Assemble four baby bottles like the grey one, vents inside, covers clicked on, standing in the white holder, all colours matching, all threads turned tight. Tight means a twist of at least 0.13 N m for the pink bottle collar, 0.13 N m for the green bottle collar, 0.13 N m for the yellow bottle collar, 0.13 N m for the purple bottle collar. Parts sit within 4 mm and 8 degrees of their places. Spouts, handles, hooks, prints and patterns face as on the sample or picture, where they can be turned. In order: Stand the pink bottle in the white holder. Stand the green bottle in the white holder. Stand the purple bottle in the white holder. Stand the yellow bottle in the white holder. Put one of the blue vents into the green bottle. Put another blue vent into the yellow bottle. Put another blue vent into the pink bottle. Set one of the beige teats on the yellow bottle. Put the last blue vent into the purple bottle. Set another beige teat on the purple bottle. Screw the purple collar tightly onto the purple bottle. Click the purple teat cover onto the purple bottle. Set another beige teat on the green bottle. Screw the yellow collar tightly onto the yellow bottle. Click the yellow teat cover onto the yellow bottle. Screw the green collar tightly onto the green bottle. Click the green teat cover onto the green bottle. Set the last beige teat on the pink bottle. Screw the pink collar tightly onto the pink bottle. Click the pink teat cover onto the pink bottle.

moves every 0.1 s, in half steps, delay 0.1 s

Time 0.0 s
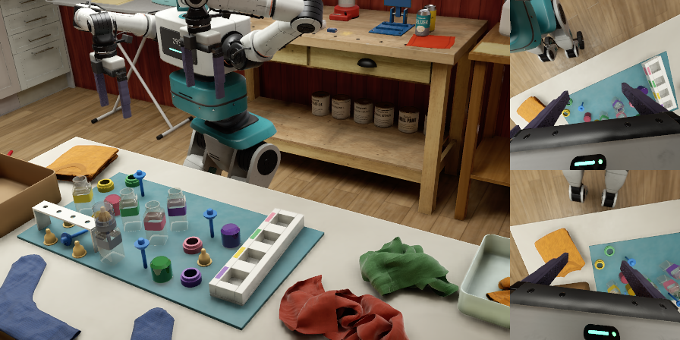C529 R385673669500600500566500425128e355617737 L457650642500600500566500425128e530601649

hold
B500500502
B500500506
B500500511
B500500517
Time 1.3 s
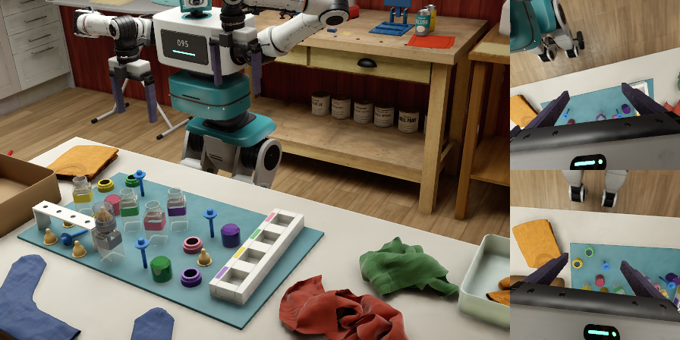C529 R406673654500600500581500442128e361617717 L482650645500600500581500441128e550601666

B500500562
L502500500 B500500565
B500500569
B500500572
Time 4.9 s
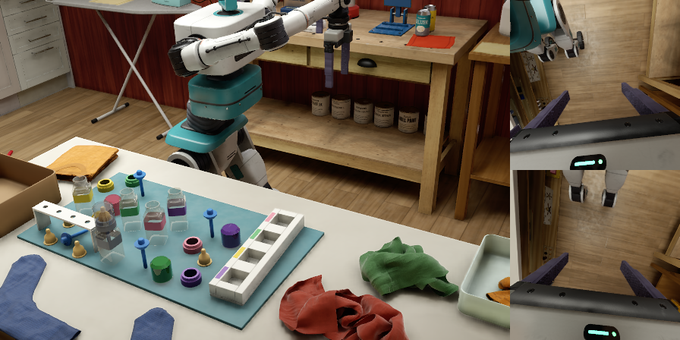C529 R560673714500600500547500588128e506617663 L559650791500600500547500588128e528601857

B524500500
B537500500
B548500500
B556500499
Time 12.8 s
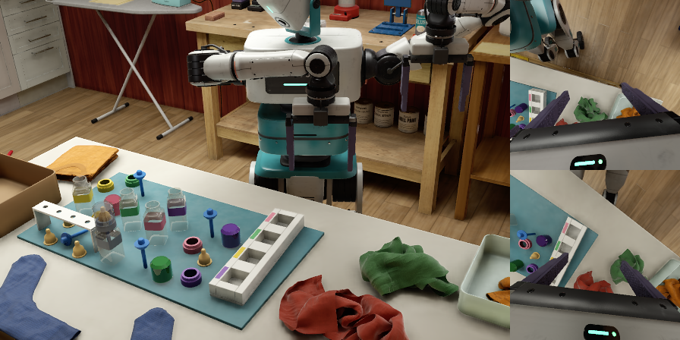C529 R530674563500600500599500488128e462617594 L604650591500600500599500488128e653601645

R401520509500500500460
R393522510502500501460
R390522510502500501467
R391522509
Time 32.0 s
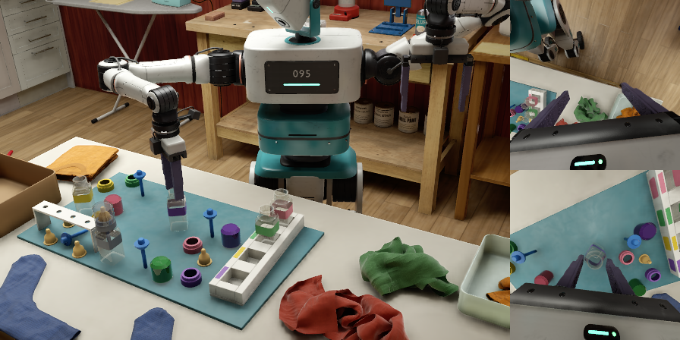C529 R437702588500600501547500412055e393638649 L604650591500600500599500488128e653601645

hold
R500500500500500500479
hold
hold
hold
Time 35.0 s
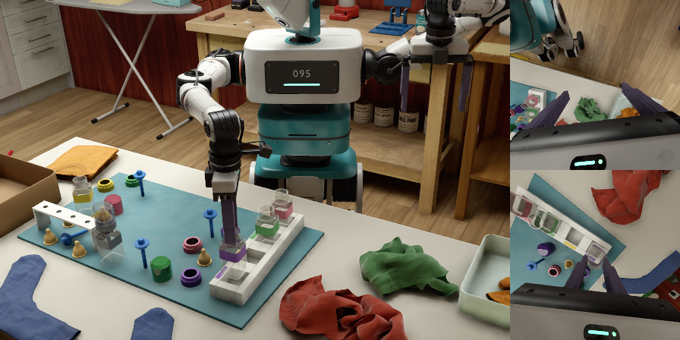C529 R477690520500600500494500400037e456630592 L604650591500600500599500488128e653601645

R502512501
R502526501
R500536500
R500538500
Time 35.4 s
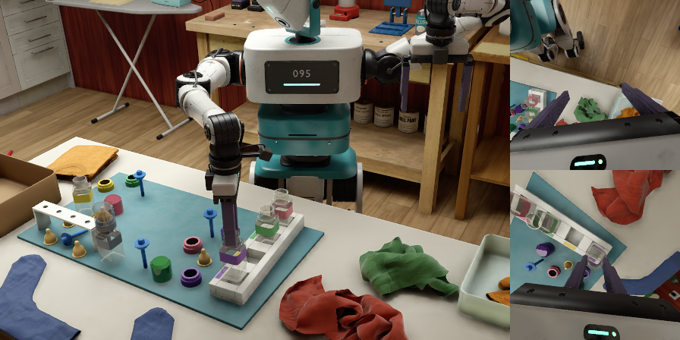C529 R477693520500600500494500400037e455632592 L604650591500600500599500488128e653601645

R500534500
R500522500
R500512500
hold
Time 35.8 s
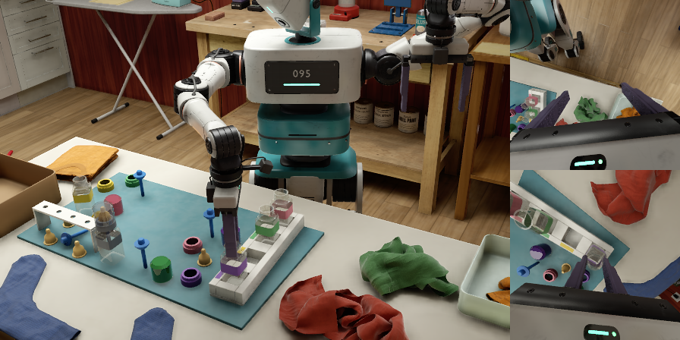C529 R477700520500600500494500400037e454635591 L604650591500600500599500488128e653601645

hold
R500500500500500500514
hold
hold
hold
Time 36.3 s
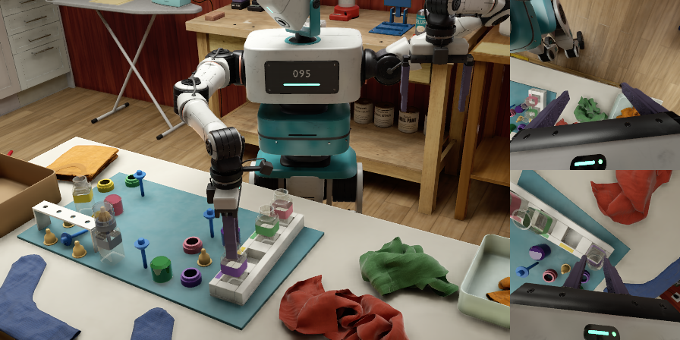C529 R478700520500600500494500400051e453635591 L604650591500600500599500488128e653601645

R500496500
R499476502
R495450503500502500504
R484434512
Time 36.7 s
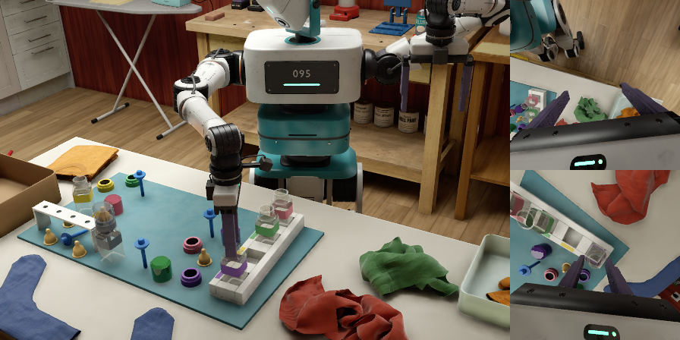C529 R477697520500600500494500400056e453634592 L604650591500600500599500488128e653601645

R469432526500500500500
R446452543
R429476557e398480541
R419496565e393488553
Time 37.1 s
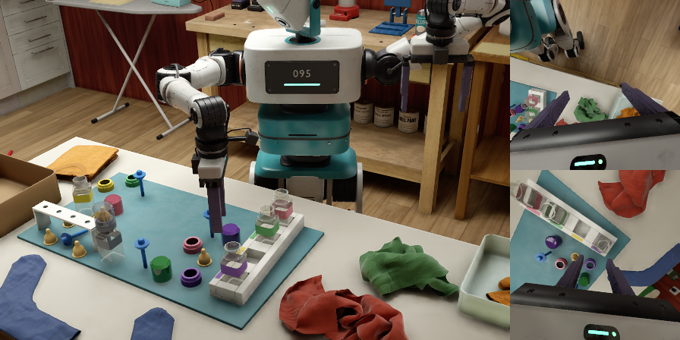C529 R468685527500600499494499400055e443628595 L604650591500600500599500488128e653601645

R415506569
R416512572
R414512571
R415510569
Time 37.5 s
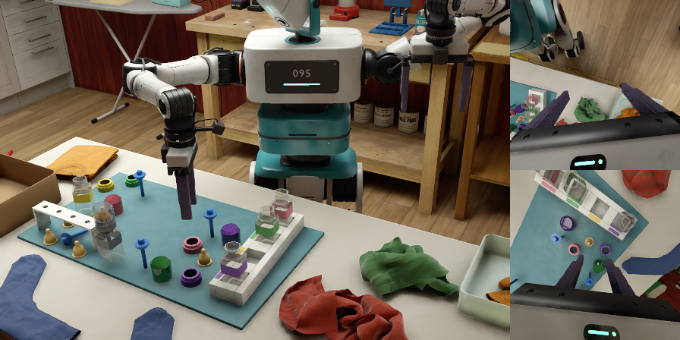C529 R450686543500600499494499400055e420627609 L604650591500600500599500488128e654601645

R415510569
R415510569
R415510569
R415510569
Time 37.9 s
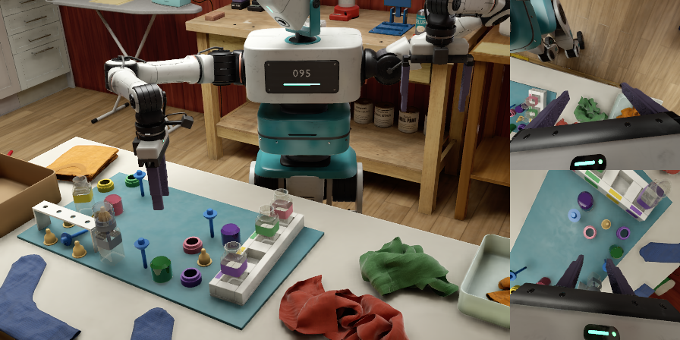C529 R431688558500600499494499400055e404630625 L604650591500600500599500488128e654601645

R415510569
R414510571
R413512570
R415512569
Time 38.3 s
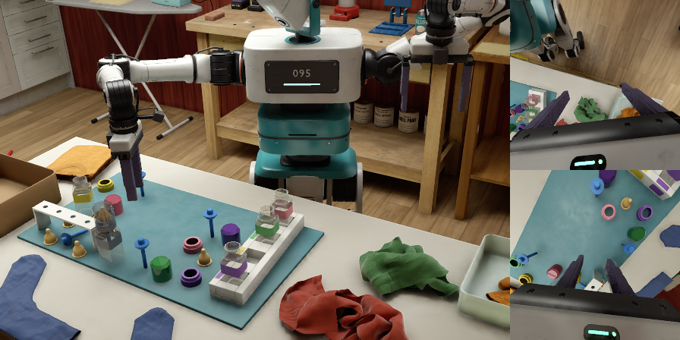C529 R412690573500600499494499400055e395634643 L604650591500600500599500488128e653601645

R415510569
R415510569
R415510569
R415510569
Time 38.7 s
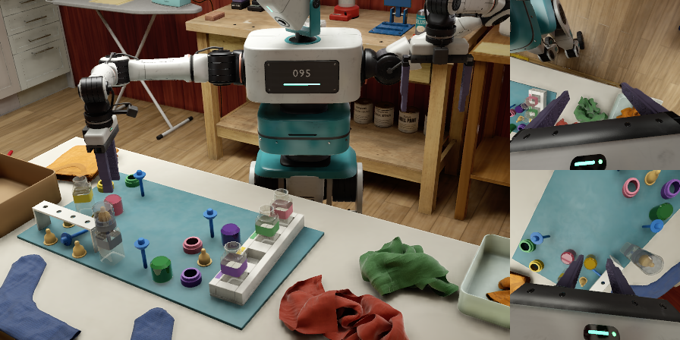C529 R394693589500600499494499400055e391638661 L604650591500600500599500488128e653601645

R415510569
R417510568
R419510565
R434508554e505512534
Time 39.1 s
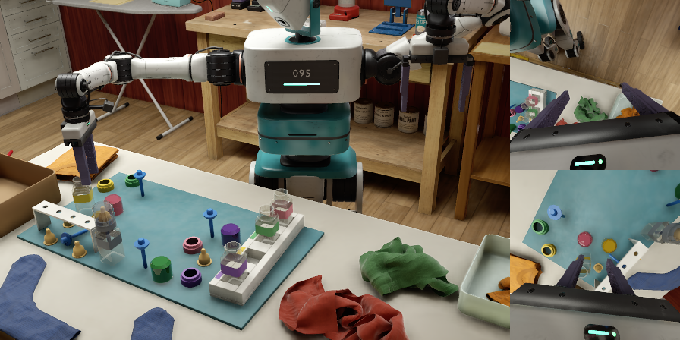C529 R373695605500600499494499400055e391642677 L604650591500600500599500488128e653601645

R453506539e504510520
R476502519e503506508
R493500505e502500501
Re501500498
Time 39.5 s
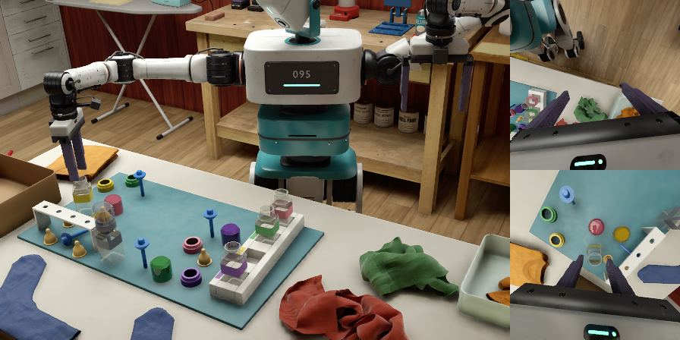C529 R366696611500600500494500400055e392643680 L604650591500600500599500488128e653601645

hold
hold
R500516500
R500530500
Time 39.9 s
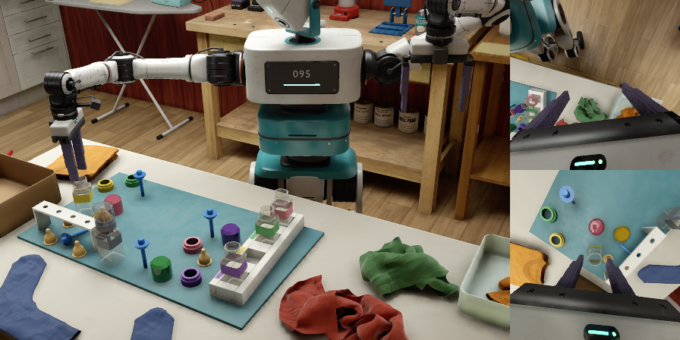C529 R367696611500600500494500400055e392643680 L604650591500600500599500488128e653601645

R500530500
R500524500
R500514500
hold
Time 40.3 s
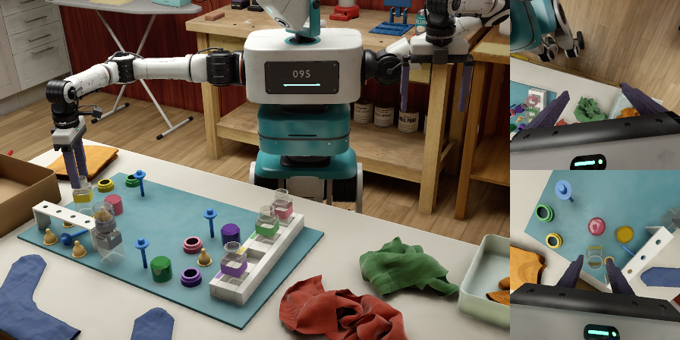C529 R366702611500600500494500400055e392644681 L604650591500600500599500488128e653601645

hold
R500498500500500500479
hold
hold
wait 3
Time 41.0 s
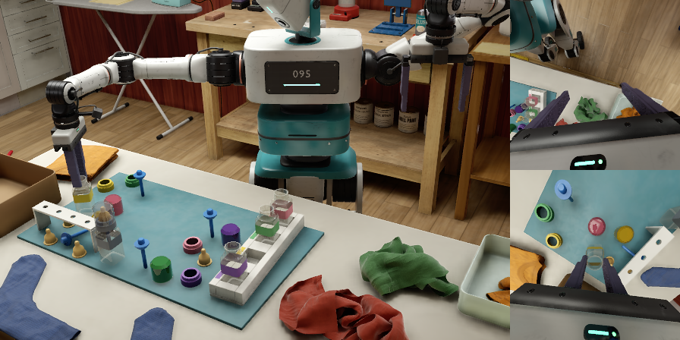C529 R366702611500600500494500400037e392644681 L604650591500600500599500488128e653601645

hold
R500500500500500500497
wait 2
R501476498500502500500
R504450495500504500500
R518432489500506500500
R533428481500508500500
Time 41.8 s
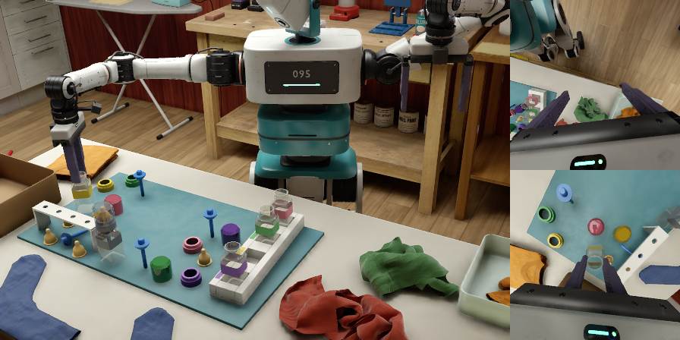C529 R367697610500600500492500400037e392643680 L604650591500600500599500488128e653601645

R556446467500510500500
R576470455501512498500
R587488449501512498500
R591498447500512500500
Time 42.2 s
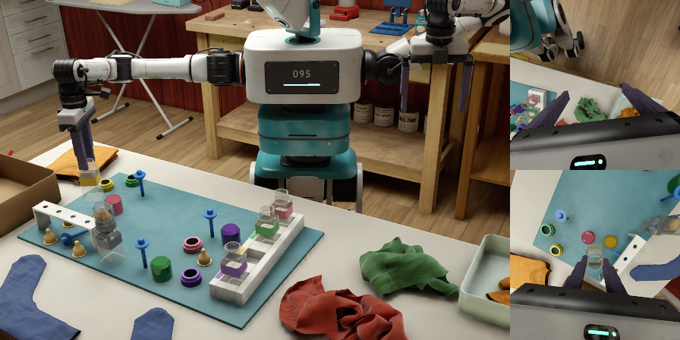C529 R378685603500600500485500401037e391641674 L604650591500600500599500488128e653601645

R593502446500512500500
R594504444500510500500e504480447
R593504443498510499500e506474441
R594502444498512499500
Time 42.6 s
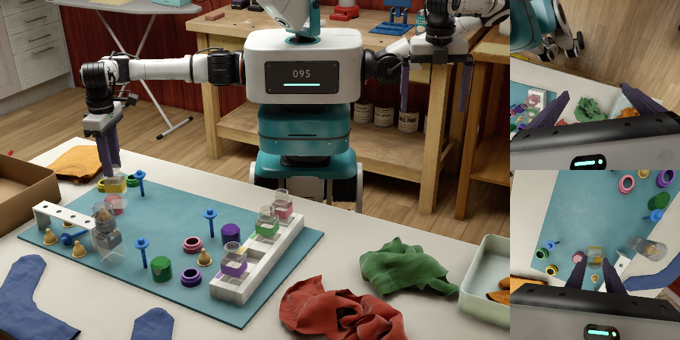C529 R399685591499600500476500403037e391638663 L604650591500600500599500488128e653601645

R594502444500512497500
R594504444500512497500
R593504446500512500500
R593502446500512500500
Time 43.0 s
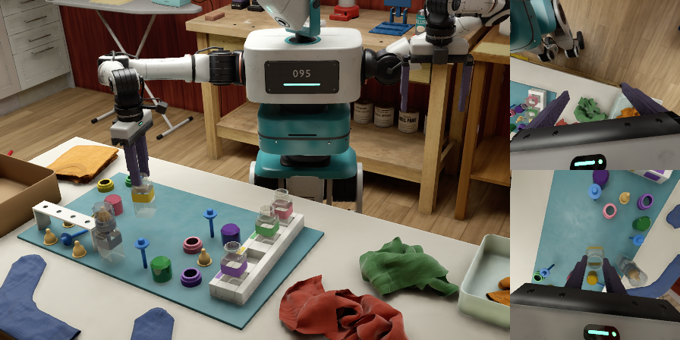C529 R419686579500600501468501405037e394634648 L604650591500600500599500488128e653601645

R594502444498512499500e533478425
R593504443498512499500
R593502443498512499500
R594504444498510499500
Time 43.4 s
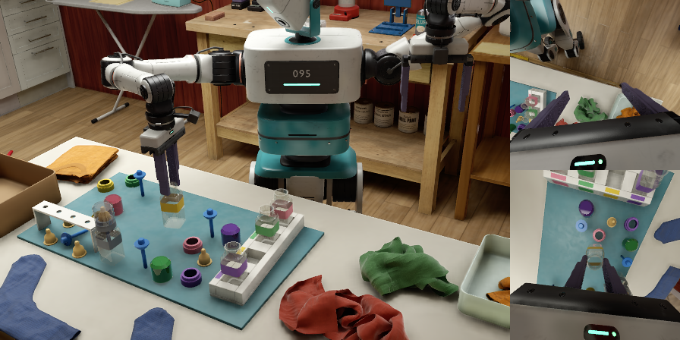C529 R443687565500600501458501409037e404629626 L604650591500600500599500488128e653601645

R593502446498510499500
R593502446498512499500
R594502444497512500500
R594504444499512502500
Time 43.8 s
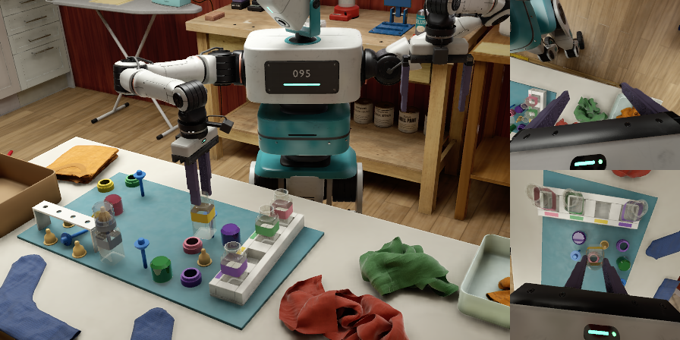C529 R461687555500600501451501413037e414628613 L604650591500600500599500488128e653601645

R591504444500512500500
R586506447498510499500e583492451
R568510459498508499500e567496466
R549512471497506500500
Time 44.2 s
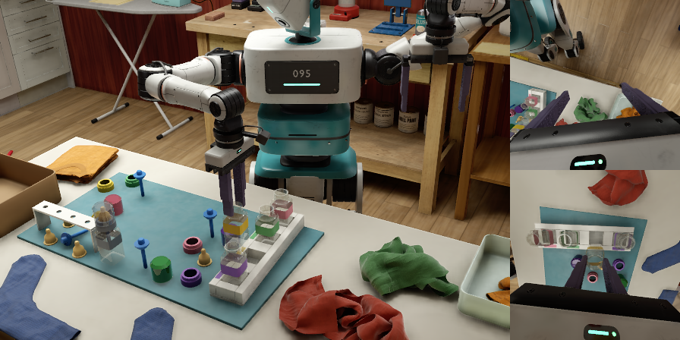C529 R483689542500600501443501418037e437626598 L604650591500600500599500488128e653601645

R523510486
hold
R498500499
R500500500
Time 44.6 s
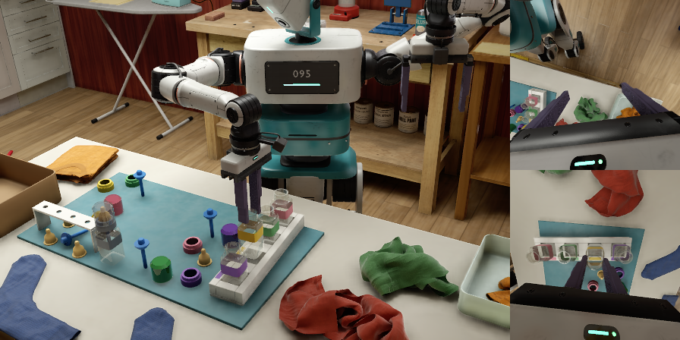C529 R487690539500600500441500419037e440627597 L604650591500600500599500488128e653601645

R500502500
R500512500
R498524499
R498534499
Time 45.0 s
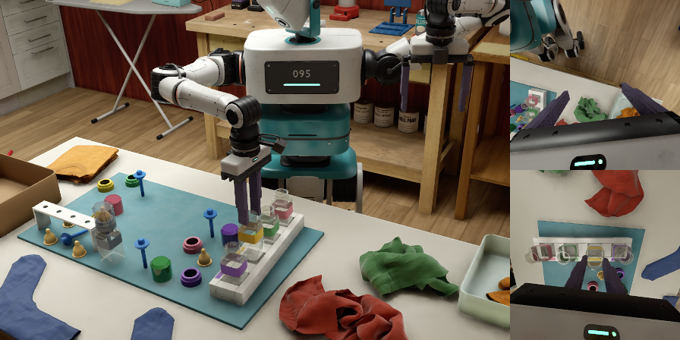C529 R488692539500600500442500419037e440628597 L604650591500600500599500488128e653601645

R500538500
R500534500
R500524500
hold
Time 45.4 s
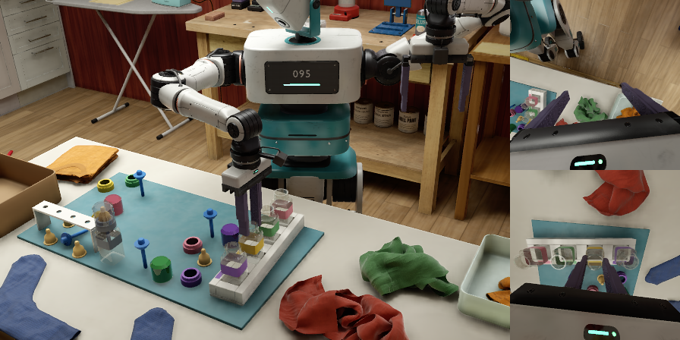C529 R487700539500600500442500419037e439631596 L604650591500600500599500488128e653601645

R500502500
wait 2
R500502500500502500514
hold
R501502498500500500500
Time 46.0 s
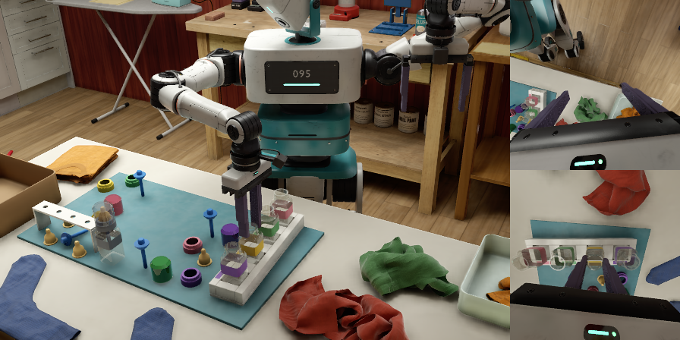C529 R487700539500600500441500419037e439632596 L604650591500600500599500488128e653601645

hold
hold
R500500500
R499484502
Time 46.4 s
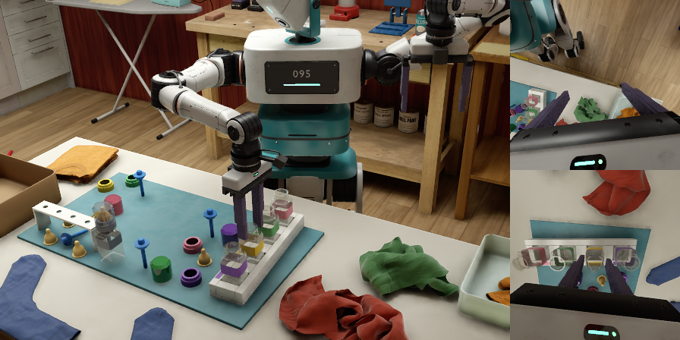C529 R488701539500600500441500419051e439632596 L604650591500600500599500488128e653601645

R496460505
R490448515500500500482
R479456527
R463474545
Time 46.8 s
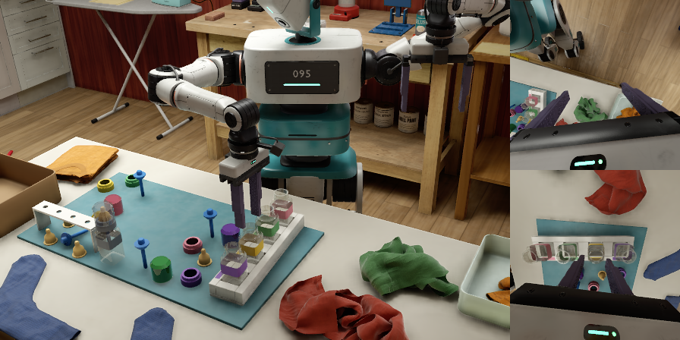C529 R486692541500600500441500419051e437629597 L604650591500600500599500488128e653601645

R449496564
R440512578
R436522582
R436530582
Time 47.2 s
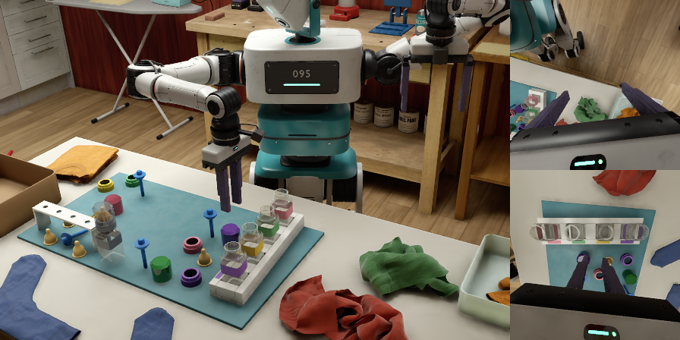C529 R474692555500600499441499419033e423628606 L604650591500600500599500488128e653601645

R437536581
R448538569
R464538548
R479530527
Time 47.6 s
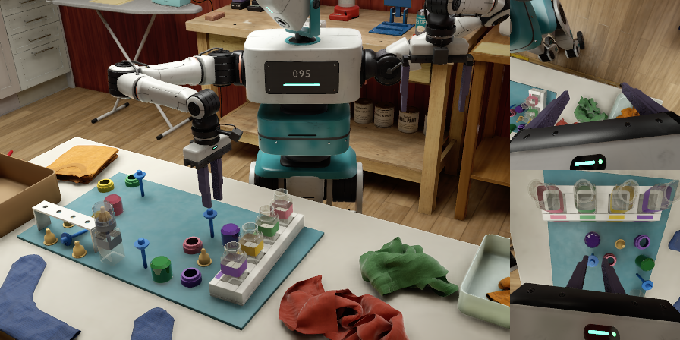C529 R462700571500600499441499419033e407632621 L604650591500600500599500488128e653601645

R491514511
hold
hold
hold
R501514498
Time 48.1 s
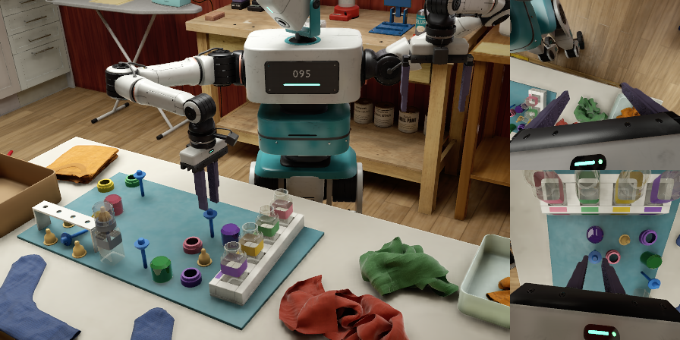C529 R460702573500600500441500419033e405634624 L604650591500600500599500488128e653601645

R500528500
R500530500e501502498
R500522500e501500498
R500510500
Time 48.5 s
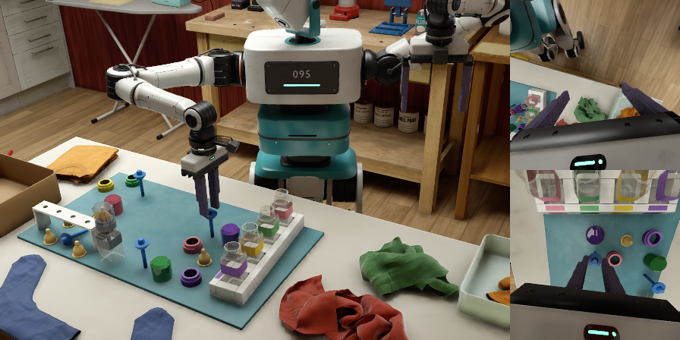C529 R460708573500600500441500419033e405635623 L604650591500600500599500488128e653601645

hold
hold
R500500500500500500479
hold
hold
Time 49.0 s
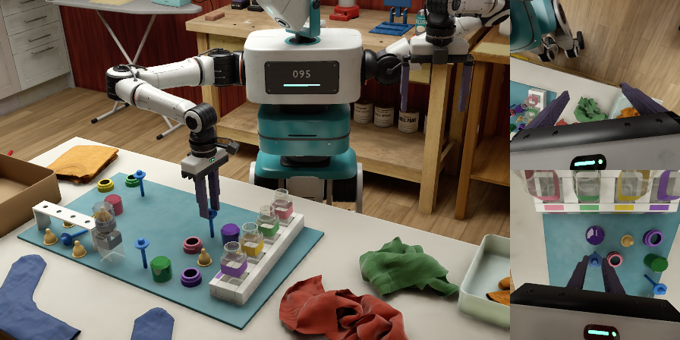C529 R460708573500600500441500419033e405635623 L604650591500600500599500488128e653601645

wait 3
R500500500500500500497
R500500500500500500497
hold
hold
R504476498
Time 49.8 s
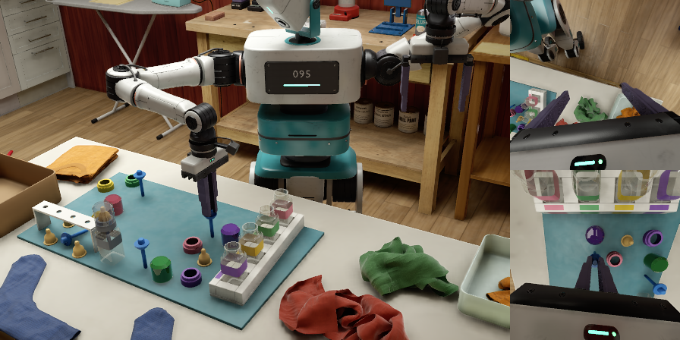C529 R460708573500600500441500419015e405635623 L604650591500600500599500488128e653601645

R508448497
R522426490
R537416485
R555420476
